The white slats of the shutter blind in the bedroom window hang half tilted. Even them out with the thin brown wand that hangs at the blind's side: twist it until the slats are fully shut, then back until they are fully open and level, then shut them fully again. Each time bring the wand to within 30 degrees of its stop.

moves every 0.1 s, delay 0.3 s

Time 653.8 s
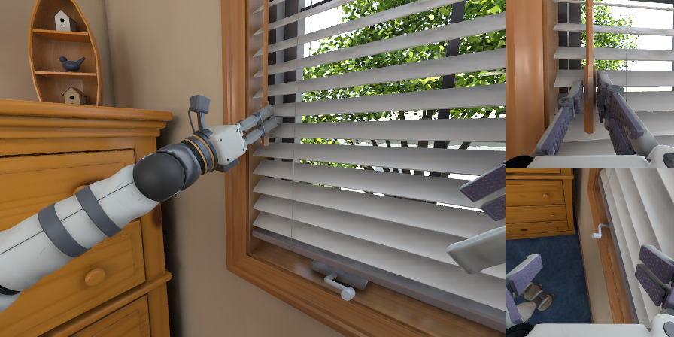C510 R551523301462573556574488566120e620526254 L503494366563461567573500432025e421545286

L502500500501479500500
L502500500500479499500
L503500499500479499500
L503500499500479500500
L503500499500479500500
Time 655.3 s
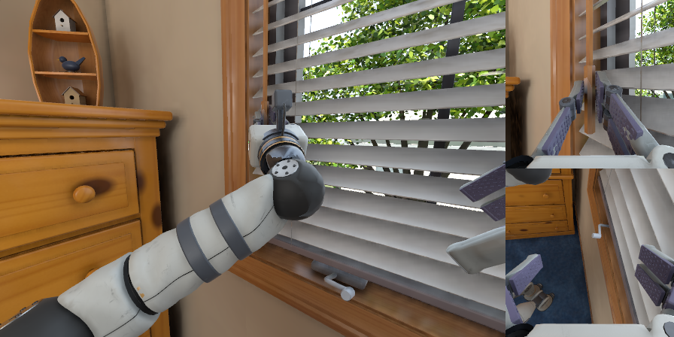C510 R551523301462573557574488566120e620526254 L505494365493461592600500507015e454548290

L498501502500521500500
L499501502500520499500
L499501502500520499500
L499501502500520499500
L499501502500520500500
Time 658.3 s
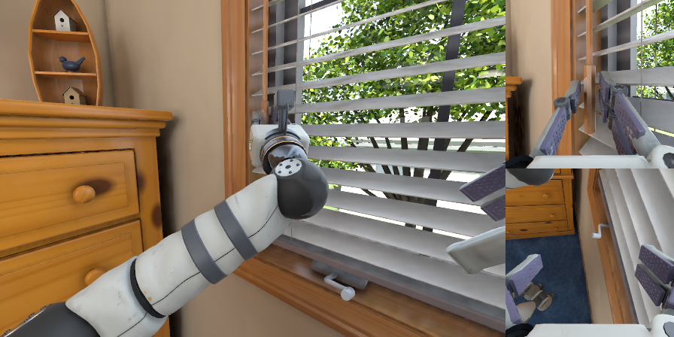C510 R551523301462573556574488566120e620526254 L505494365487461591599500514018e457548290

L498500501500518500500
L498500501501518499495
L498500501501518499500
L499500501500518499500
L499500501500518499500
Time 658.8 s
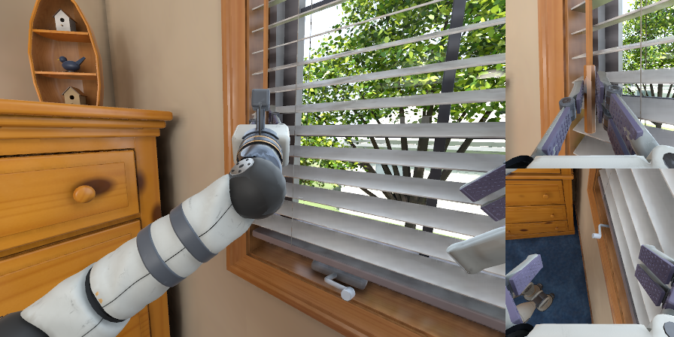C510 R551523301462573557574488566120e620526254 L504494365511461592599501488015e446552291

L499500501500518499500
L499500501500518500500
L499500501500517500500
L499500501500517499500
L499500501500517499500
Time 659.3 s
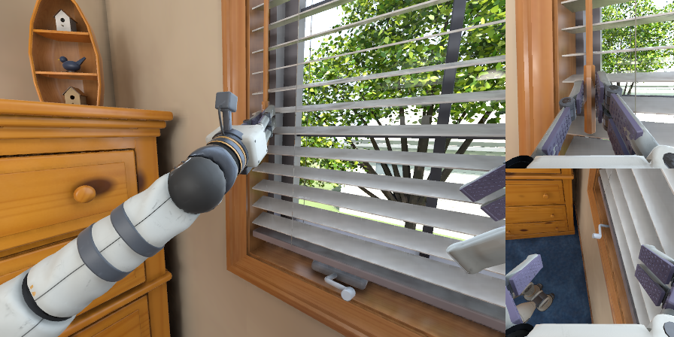C510 R551523301462573557574488566120e621526254 L504494365541461583590501456015e432553290

L500500501499517499500
L500500501499517500500
L499500501499516500500
L499500501500510500500
hold
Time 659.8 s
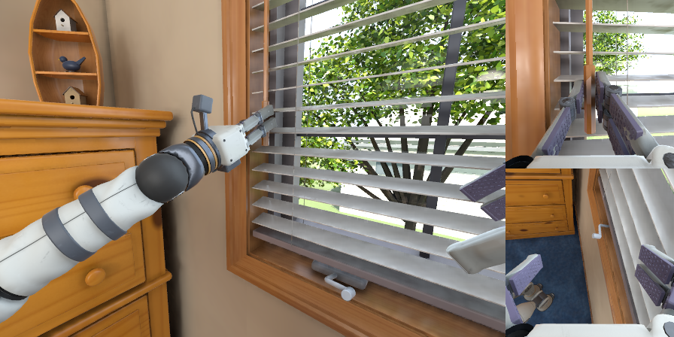C510 R551523301462573557574488566120e621526254 L503494366568461563568501427015e421544286

L500500500
hold
L500500500499500500510
hold
L500500500500498499500
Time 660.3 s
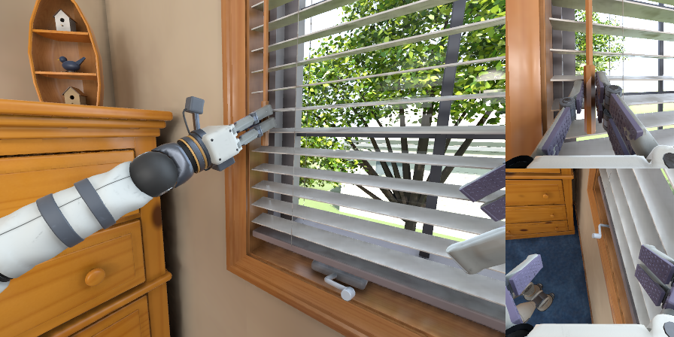C510 R551523301462573556574488566120e620526254 L503494366573461557562501421015e420540286

L501500500500492499500
L502501499500485500500
L501500499500481500500
L500500499500480500500
L500499500500480500500
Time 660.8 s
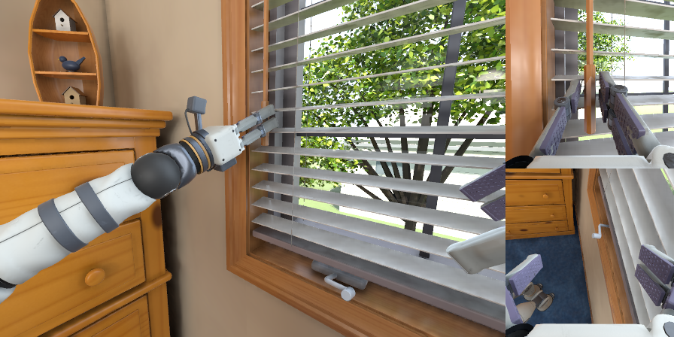C510 R551523301462573556574488566120e620526254 L503494366568461562567500426025e420543286

L501499499500480500500
L502500499500480499500
L502500500501480499500e525504504
L502500500501480499500
L501499499500480500500e524493503
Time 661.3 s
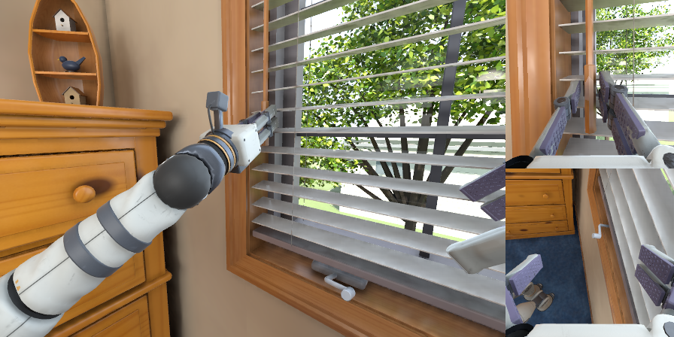C510 R551523301462573556574488566120e620526254 L504494365541462583590500456025e432554289

L502499499500480500500
L502500500500480500500
L502501500500480500500
L502500499500481500486
L502500499500487500500
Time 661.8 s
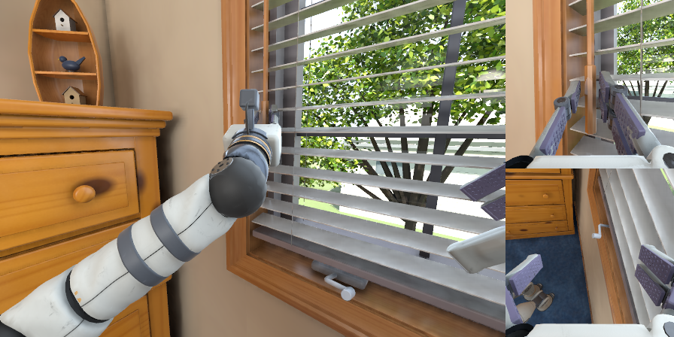C510 R551523301462573557574488566120e620526254 L504494365513461591599500485025e442552291

L502500500500495500500
L499500501500506500500
L499500501500515500500
L498500501500519499500
L498500500500520499495
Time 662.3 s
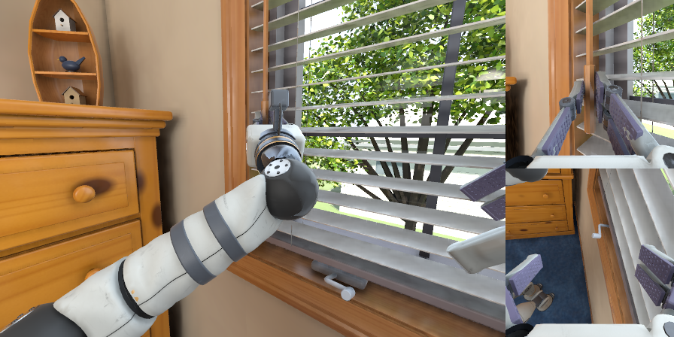C510 R551523301462573557574488566120e620526254 L505494365494461592600500507015e454549290

L498500501500520499500
L498500501500519500500
L499500501500519499500
L499500501500519499500
L499500501500519499500
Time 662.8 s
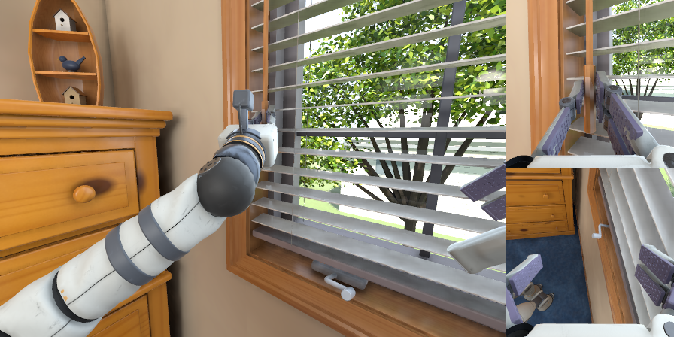C510 R551523301462573557574488566120e620526254 L504494365526461589596501472016e439552291

L499500501500518499500
L499500501500518499500
L499500501500519499500
L500500501500519500500
L499500501499517499500
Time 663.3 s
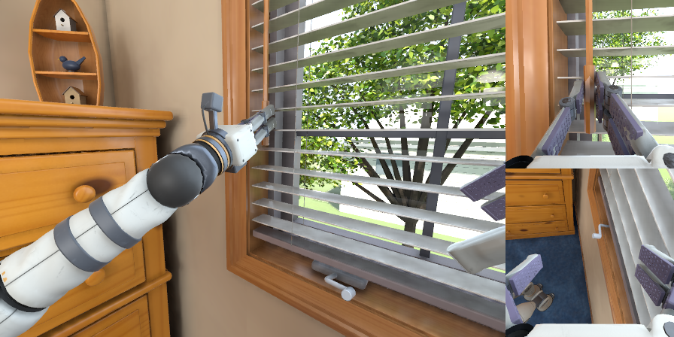C510 R551523301462573557574488566120e620526254 L503494365557461572579501438016e424549288

L499500501499510499500
L499500500499504500500
hold
hold
L501500500500492500500
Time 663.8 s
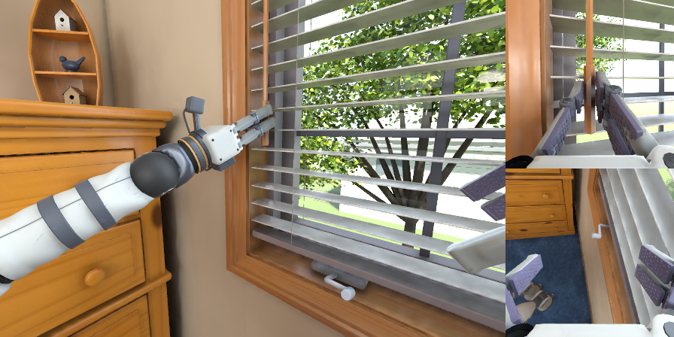C510 R551523301462573557574488566120e620526254 L503494366572461557562500421015e420541286

L501500499500484500500
L502500499500480500500
L501500499500481500500
L502500499500481500500
L501500500500481500500
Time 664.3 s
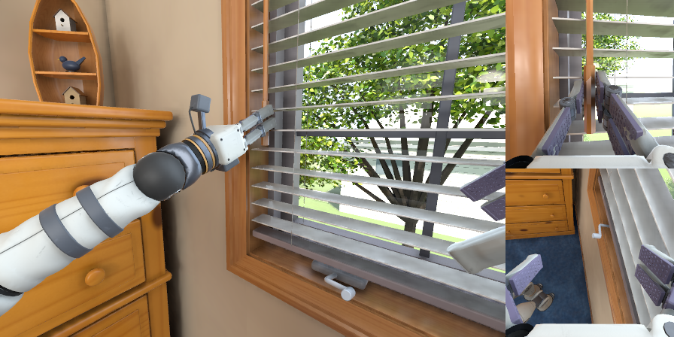C510 R551523301462573556574488566120e620526254 L503494365563461568573500432015e421545287

L501500500500481500500
L501500500500480501500
L501500501500480501500
L501500501500480501500
L501500501500480501500
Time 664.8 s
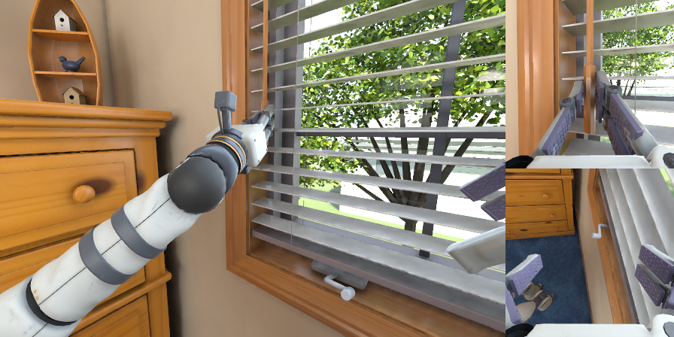C510 R551523301462573556574488566120e620526254 L504494365531461587594500466015e436555290

L501500501500480500500
L502501501499480500500
L501501501499482500510e526481498
L501500501499488501500
L500500501499496501500
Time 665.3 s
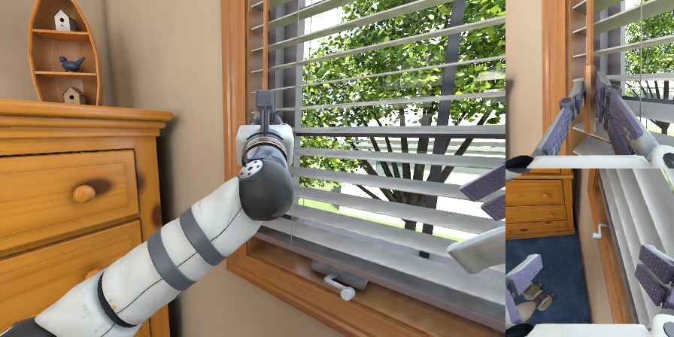C510 R551523301462573557574488566120e620526254 L505494365497460592600500503015e453552291

L499500501499507501500
L499500501500517500500
L498500501500521500500
L498500500500522500500
L499500500500522500500
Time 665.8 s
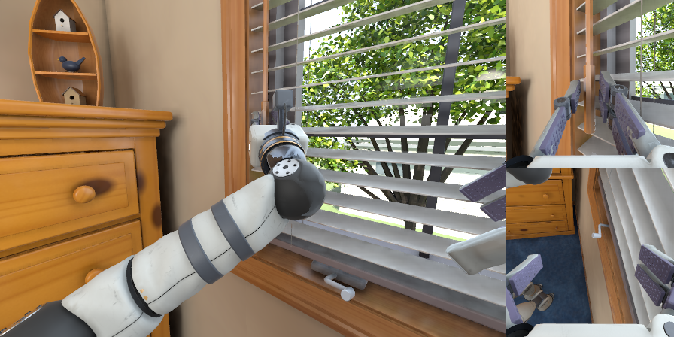C510 R551523301462573556574488566120e620526254 L505494365493461592600500508026e455548290

L498500500500522500500
L498499500500522500500
L498499500501522500500
L499500500501522500500
L499501500500521500500
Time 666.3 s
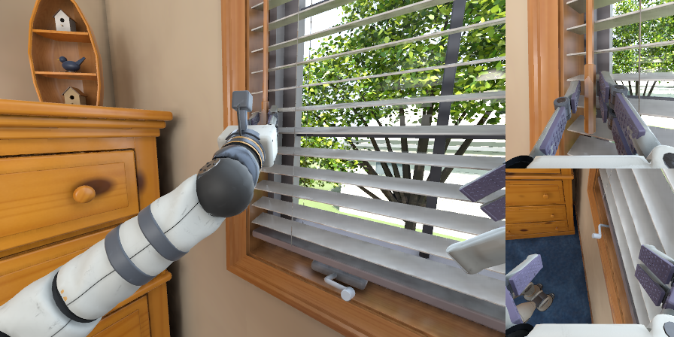C510 R551523301462573557574488566120e620526254 L504494365530461587595500468026e436553290

L499500500500522500500
L499499500500522500500
L498500501500522501500
L498500501500520501486
L497499500500514500500
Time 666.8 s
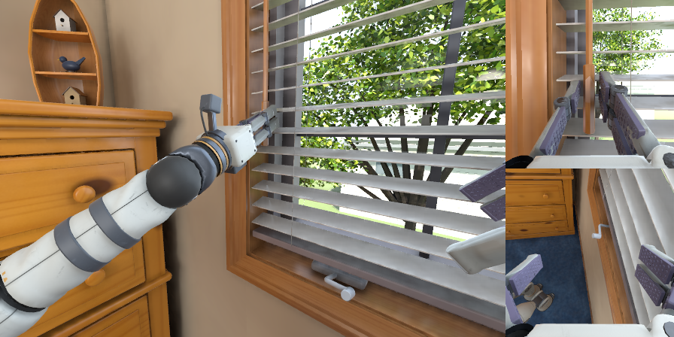C510 R551523301462573557574488566120e620526254 L504494366557461573579500438026e426551288

L498499499500506500500
L501500499500494500500
L502500499500485500500
L502500499500480500500
L502500500500480500500
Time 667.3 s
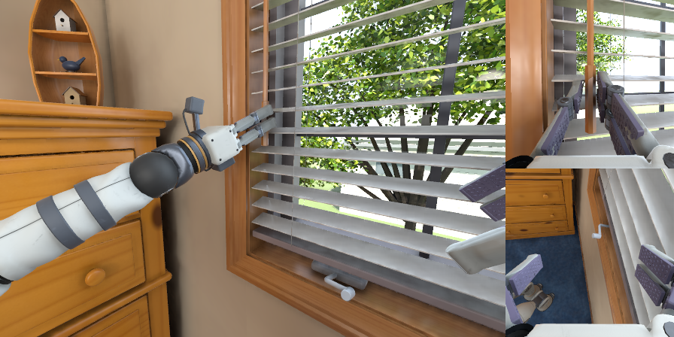C510 R551523301462573557574488566120e620526254 L503494366572461558563500422015e420541286

L502500500500480500495
L502500500500481501500
L502500501500481501500
L502500501500480500500
L502500501500480500500
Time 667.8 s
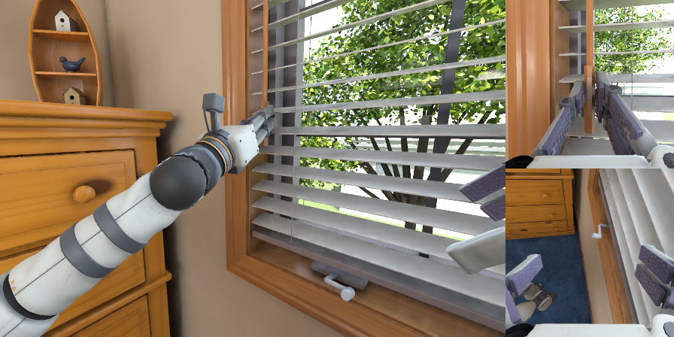C510 R551523301462573556574488566120e620526254 L503494365543461581588500453016e431555289

L502500502499480501500
L502500502499480501500
L502500502499480500500
L501501502499480500500
L501501502499481501510e526482498
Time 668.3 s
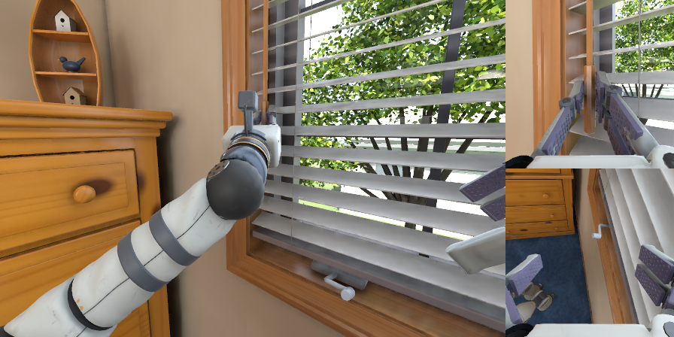C510 R551523301462573557574488566120e620526254 L504494365511461591599500488016e446554291

L501501502499488500500
hold
L499501502499507500500
L498501502499516500500
L497499500500521500500
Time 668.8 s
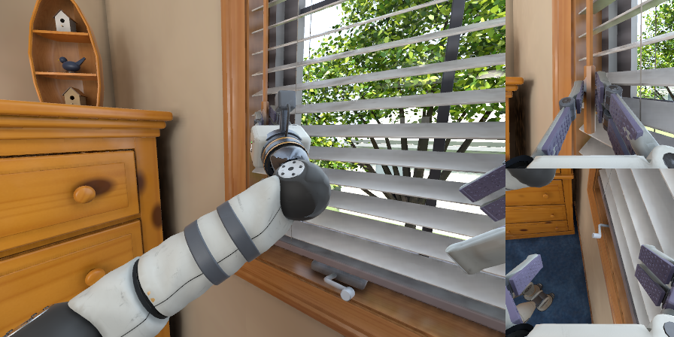C510 R551523301462573557574488566120e620526254 L505494365487460591599500514015e457549290

L498499499501522500500
L498500500500521500500
L498500501500521500500
L498499500500522500500
L498500500500522500500
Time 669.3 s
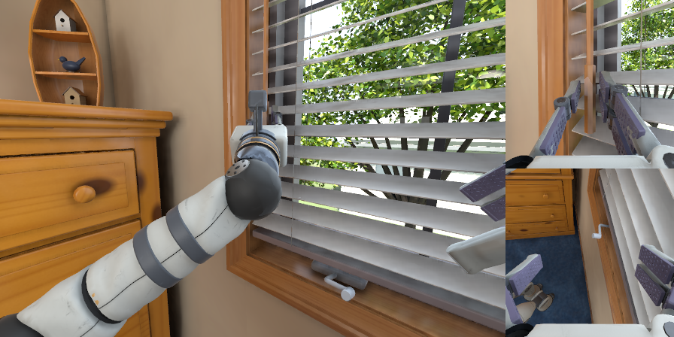C510 R551523301462573557574488566120e620526254 L504494365513461591599500485026e445552291

L499500500500522501500
L499500500501522501500
L498500500501521500500
L498500501500521500500
L499500501500522500500
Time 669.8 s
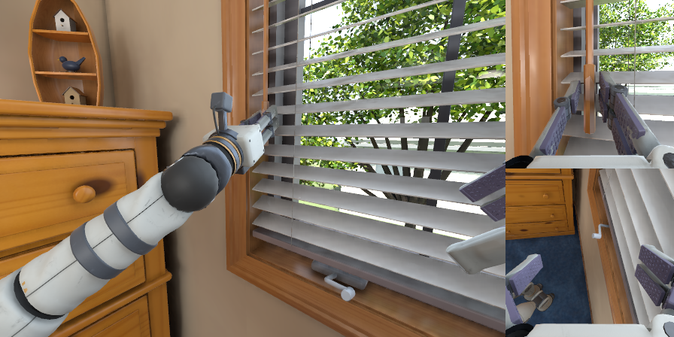C510 R551523301462573557574488566120e620526254 L504494365546461580587500451026e430553289

L498499501500521500486
L497499500500514500500
hold
L499500500500502501500
L500500500
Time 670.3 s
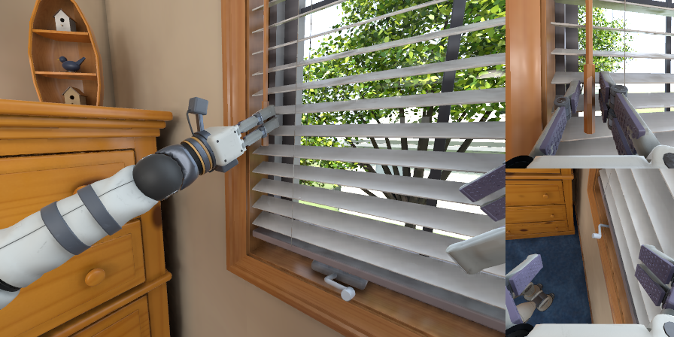C510 R551523301462573557574488566120e620526254 L503494366571460559564500423026e421544286

hold
hold
hold
L500500501499500500495
hold
hold
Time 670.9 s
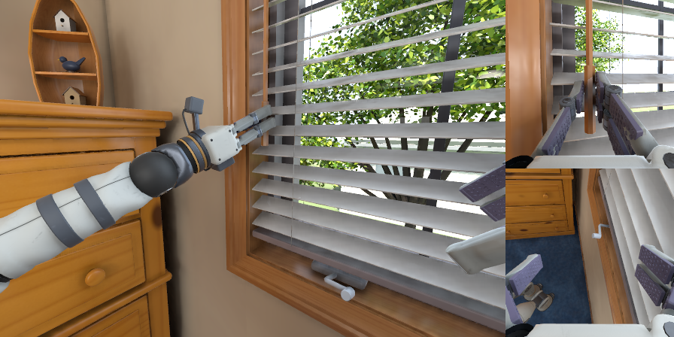C510 R551523301462573556574488566120e620526254 L503494366573461556561501421015e419541286

hold
L501501500500491500500
L502501500500483500500
L502501500500480500500
L502501500500481500500
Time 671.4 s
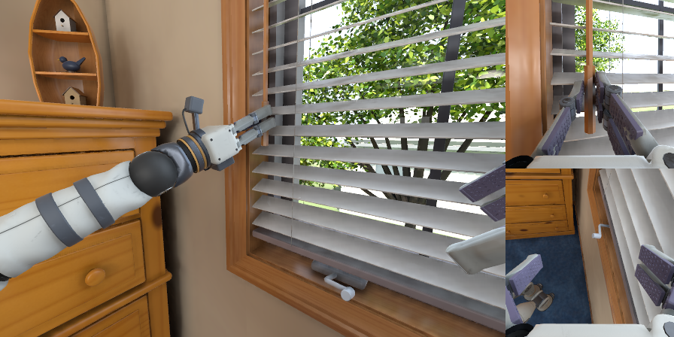C510 R551523301462573557574488566120e620526254 L503494366570461560565500424015e420542286

L502501500500481500500
L502501500500481500500
L502501501500481501500
L502501501500480501500
L502501501500480501500
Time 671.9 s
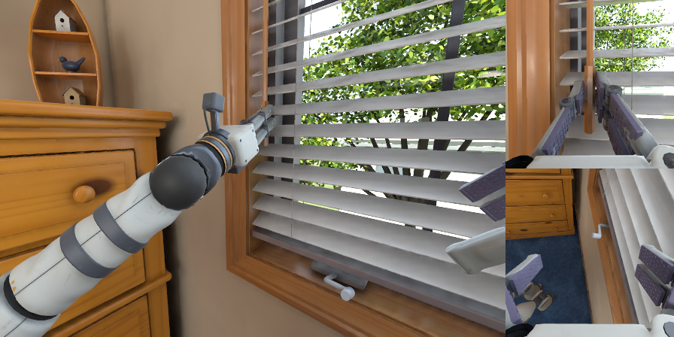C510 R551523301462573556574488566120e620526254 L503494365546461580587499450016e428554289

L502501502499480501500
L501501502499480501500
L502501502499480501500
L502501502499480500500e528485499
L501501502499481500510e524479498
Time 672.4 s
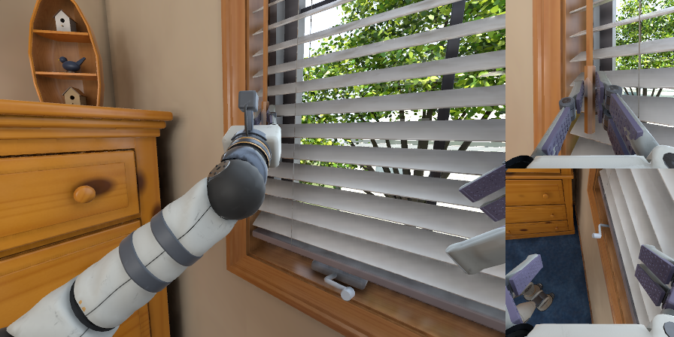C510 R551523301462573556574488566120e620526254 L504494365514461591599500484016e443555291

L501501502499488501500
L500501502499496501500
L499501502499508501500
L498501502499516500500
L497500502500520500500
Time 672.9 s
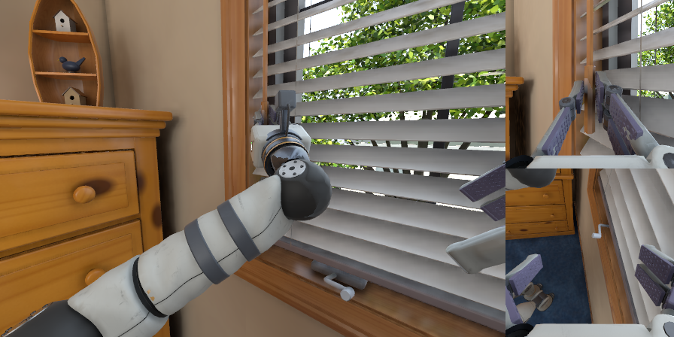C510 R551523301462573557574488566120e620526254 L505494365487460591599500514016e457548290

L499499500500522500500
L499499499500522501500
L498499500500522501500
L498500500501522500500
L499500500501522500500
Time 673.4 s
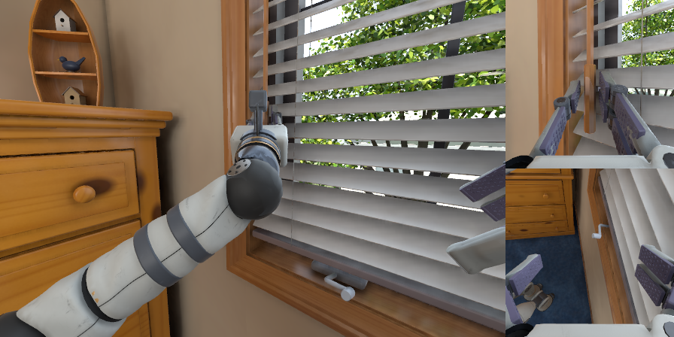C510 R551523301462573557574488566120e620526254 L504494365513461591599500486026e445552291

L499500500500522500500
L499499500500522500500
L498500500500522500500
L498500501500522500500
L498500501500521500500
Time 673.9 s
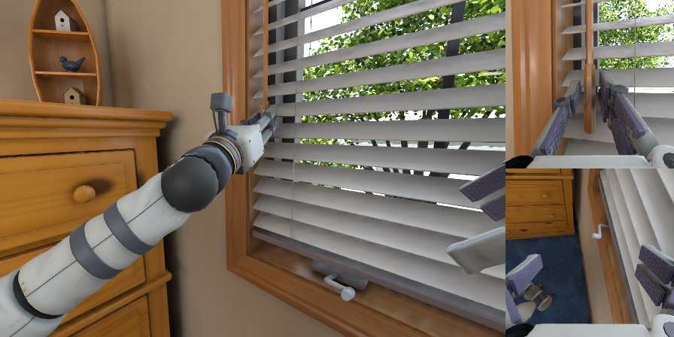C510 R551523301462573557574488566120e620526254 L504494366548461578585500447026e428552289

L498499500500520500486
L498499500500514501500
L499499500500506501500
L501500499500494500500
L502501499500485500500
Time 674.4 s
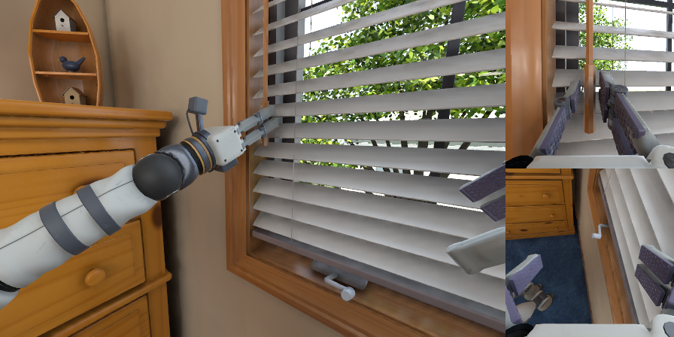C510 R551523301462573557574488566120e620526254 L503494366570461559564500424026e420544286

L502500499500480500500
L502500499500479500500
L502500500500480500500
L502500500500480500495
L502500500500480500500
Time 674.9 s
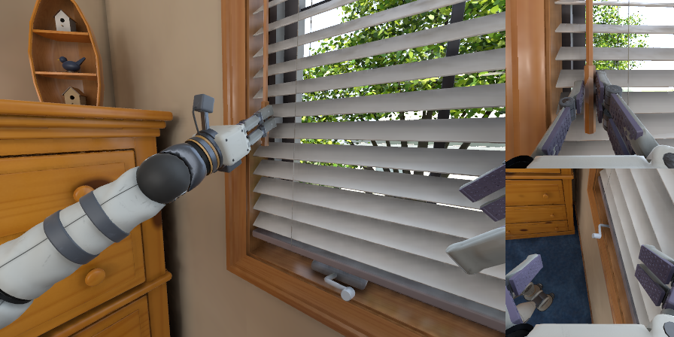C510 R551523301462573556574488566120e620526254 L503494365558461572578500437015e423548287

L502500501500481500500
L502500501500481501500
L501500501500480501500
L501501501500480501500
L501501501500480500500
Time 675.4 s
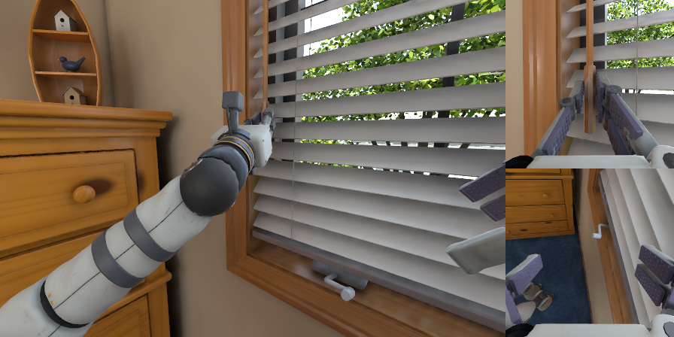C510 R551523301462573556574488566120e620526254 L504494365528461588595500470015e437555290

L501501502499480500500
L501501501499481500510e527483498
L501500501499487500500
L500500501499496500500
L499500502499508501500
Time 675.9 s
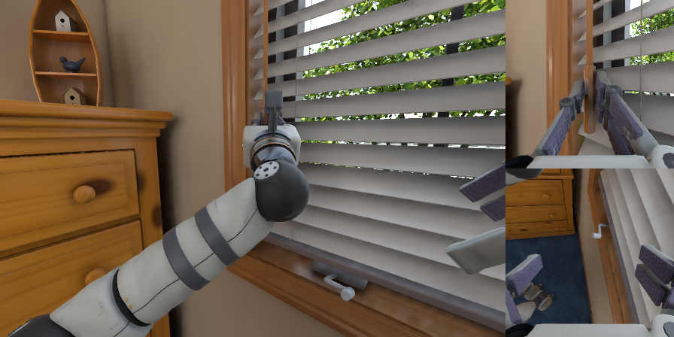C510 R551523301462573557574488566120e620526254 L505494365494460592600500506015e453552291

L498500502499517501500
L498500500500521500500
L498500499500521500500
L499500500500521500500
L498500501500522500500
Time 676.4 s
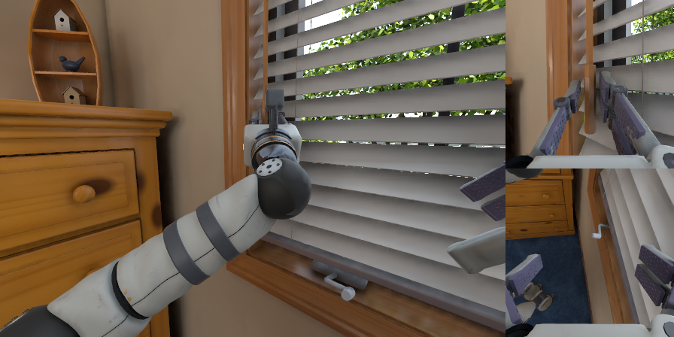C510 R551523301462573557574488566120e620526254 L505494365503461592600500497026e449551291

L498500500500522500500
L498500500501522500500
L499500500501522500500
L499500500500522500500
L499500500500522501500
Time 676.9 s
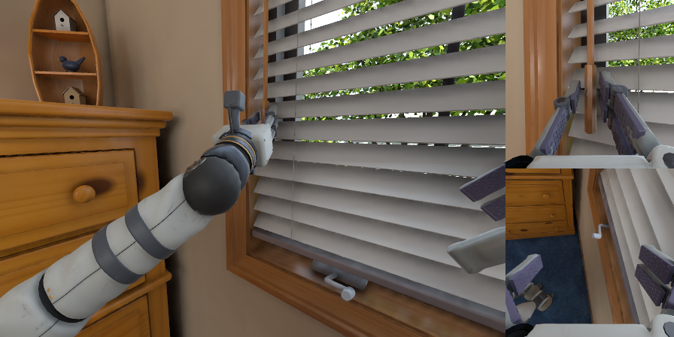C510 R551523301462573557574488566120e620526254 L504494365533461586594500465026e436553290

L499500500500522501500
L498500501500522500500
L498499501500520500486
L497499501500514500500
L498499500500507500500
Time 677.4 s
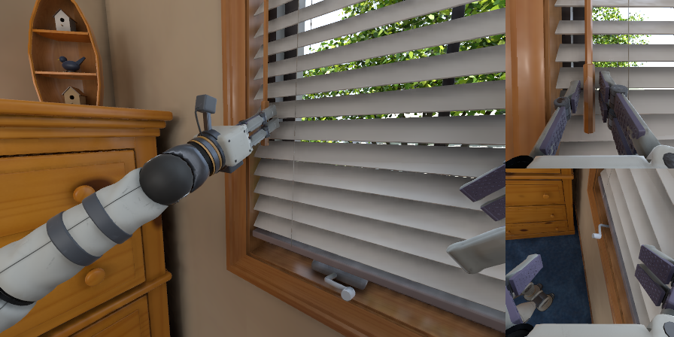C510 R551523301462573557574488566120e620526254 L504494366565461566571500430026e422546287

hold
hold
hold
L500500500499500500495
hold
hold
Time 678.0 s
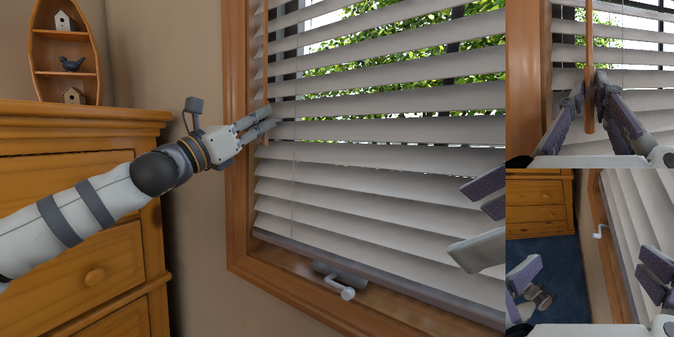C510 R551523301462573556574488566120e620526254 L503494366573461556561500421015e419541286

L501500500500492500500
L502501499500483500500
L502501499500480500500
L502501500500481500500
L502501500500481500500
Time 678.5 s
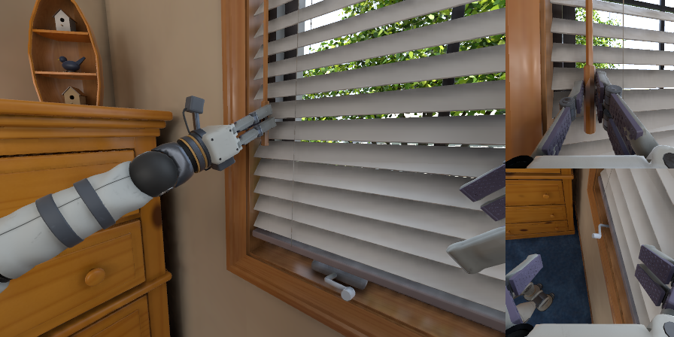C510 R551523301462573557574488566120e620526254 L503494366570461559565500424015e420542286

L502501500500481500500
L502501501500481501500
L502501501500480501500
L502501501499480501500
L502501501499480501500
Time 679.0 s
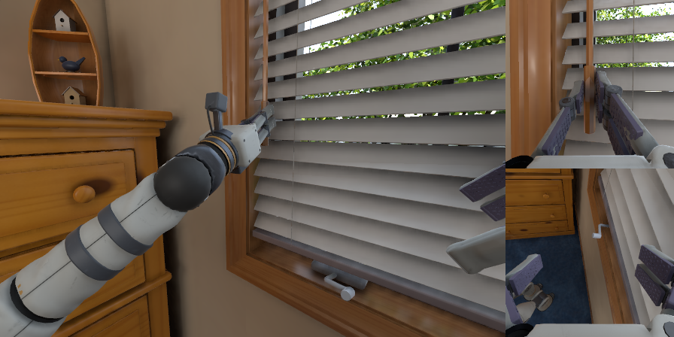C510 R551523301462573556574488566120e620526254 L503494365543461581588499453016e431555289

L501501501499480501500
L501501502500480500500
L502501502499480500500e529486499
L501501502499482501510e524478499
L501501501499487501500
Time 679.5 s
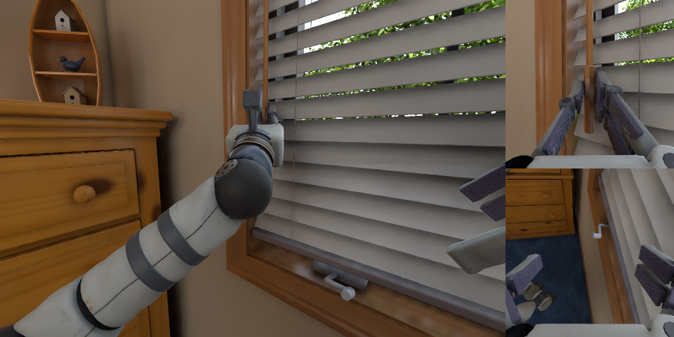C510 R551523301462573556574488566120e620526254 L504494365511461591599500488016e446554291

L500501501499496500500
L499501502499507500500
L498501502499515500500
L498500501500518500500
L498499499500519500500
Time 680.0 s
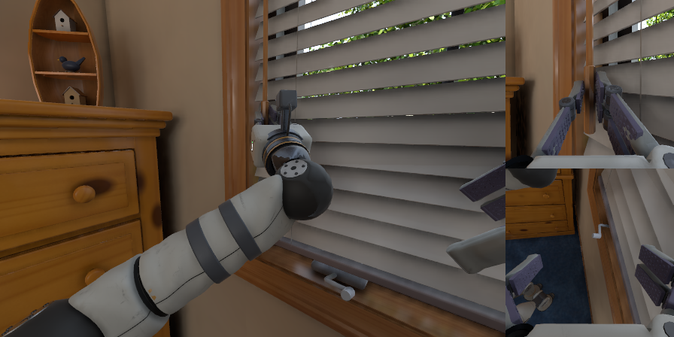C510 R551523301462573556574488566120e620526254 L505494365487460591599500514016e457548290

L499499499500520500500
L498500500500520500500
L498500501501519500500
L499500500501519500500
L499500500500519500500
